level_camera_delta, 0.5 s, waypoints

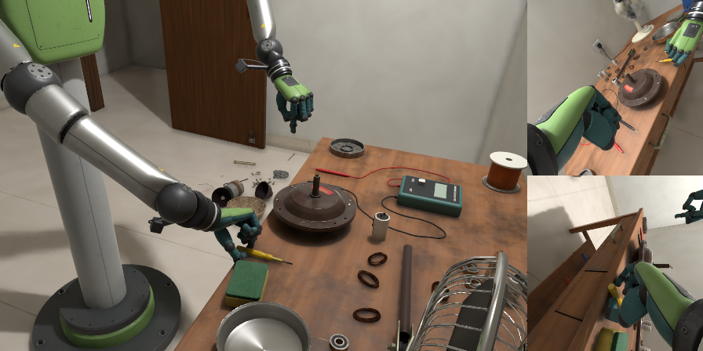R -18 597 701, 55 80 -22, 36 1 93, 13, tips 18 28 106, 18 67 108, 6 43 69, -10 41 60, -22 40 54. L 85 442 1017, 12 97 -19, -52 23 83, 0, tips 21 -44 80, 17 -48 125, 6 -44 75, -10 -40 66, -22 -38 60. Camera 1318, 1 50 87, 100 -1 0

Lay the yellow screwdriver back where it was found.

R500490500500500500499t500500500i499499500m500500505r500499506l500499505 L500501500500501500500t500499501i500500500r500500500l500500501
